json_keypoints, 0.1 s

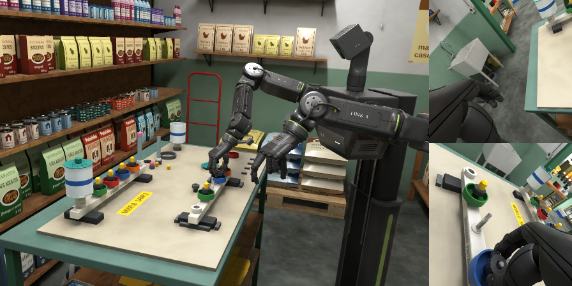R 543 -52 103, -1 -1 -100, 95 32 -1, 19, tips 11 20 104, 21 51 106, 6 53 106, -8 34 49, -18 33 44. L 529 408 265, 0 0 -100, -98 -21 0, 69, tips 13 2 105, 20 -80 105, 5 -80 105, -8 -33 55, -18 -33 50. Base. Camera 874 1226 598, -23 -93 -28, -97 22 5
{"right": {"points": [544.0, -51.1, 222.7, 524.3, -58.1, 102.9, 561.6, -45.6, 102.5], "thumb": [11.2, 20.4, 104.2], "index": [20.9, 51.4, 106.0], "middle": [5.5, 53.3, 106.2], "ring": [-8.4, 33.6, 48.9], "little": [-17.7, 33.4, 44.2]}, "left": {"points": [529.1, 407.8, 384.9, 485.7, 398.5, 264.8, 573.0, 416.8, 265.0], "thumb": [13.1, 1.8, 104.5], "index": [20.1, -80.1, 105.2], "middle": [5.1, -79.8, 105.3], "ring": [-8.0, -33.4, 55.5], "little": [-17.7, -32.6, 49.9]}, "base": [0.0, 0.0, 0.000]}

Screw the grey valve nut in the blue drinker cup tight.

{"right": {"points": [543.4, -52.3, 224.1, 531.5, -48.8, 104.2, 554.5, -56.2, 104.1], "thumb": [16.2, 41.9, 97.6], "index": [17.8, 38.9, 101.3], "middle": [4.6, 38.9, 99.7], "ring": [-8.0, 34.6, 47.7], "little": [-17.3, 33.8, 43.9]}, "left": {"points": [528.3, 409.8, 384.6, 485.2, 400.3, 264.5, 572.3, 418.7, 264.7], "thumb": [13.1, 1.1, 104.5], "index": [20.0, -79.6, 105.1], "ring": [-8.1, -34.1, 54.8], "little": [-17.5, -32.6, 50.0]}, "base": [0.0, -0.1, 0.000]}
